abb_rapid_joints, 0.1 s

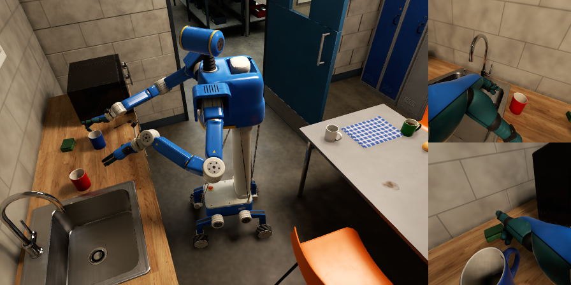R joints 50 29 -46 67 15 -32 115, 802 -66 996, 47 70 -53, 83 -56 0, 0, tips 64 96 80, 23 66 97, 5 68 102. L joints 3 64 3 129 34 -61 107, 566 321 1134, 60 -54 -59, -67 -74 0, 96, tips 15 12 123, 21 -106 124, 4 -106 125. Torso joints 693. Base. Camera 154 1370 2034, -5 -75 -65, -99 12 -7
T_ROB_R: MoveAbsJ [50.2,29.0,-46.4,66.6,15.1,-31.5,114.5], vmax, fine, tool0;
T_ROB_R: g_MoveTo 0.0;
T_ROB_R: Set_thumb [64.3,95.8,80.0];
T_ROB_R: Set_index [22.6,65.9,96.7];
T_ROB_R: Set_middle [5.1,68.1,102.0];
T_ROB_L: MoveAbsJ [2.5,64.0,3.2,129.5,34.4,-60.7,107.5], vmax, fine, tool0;
T_ROB_L: g_MoveTo 96.0;
T_ROB_L: Set_thumb [15.2,12.0,123.1];
T_ROB_L: Set_index [21.2,-105.7,124.2];
T_ROB_L: Set_middle [4.1,-106.3,125.3];
Set_torso [692.7];
Set_base [0.0,0.0,0.0];

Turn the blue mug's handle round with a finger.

T_ROB_R: MoveAbsJ [47.7,26.4,-45.4,61.1,12.9,-21.9,114.3], vmax, fine, tool0;
T_ROB_R: Set_thumb [64.2,95.8,80.1];
T_ROB_R: Set_index [22.6,65.8,96.8];
T_ROB_R: Set_middle [5.0,67.8,102.5];
T_ROB_L: MoveAbsJ [2.4,64.0,3.3,129.5,34.4,-60.6,107.5], vmax, fine, tool0;
T_ROB_L: Set_thumb [15.1,11.9,123.1];
T_ROB_L: Set_index [21.2,-105.6,124.3];
T_ROB_L: Set_middle [4.0,-106.1,125.3];
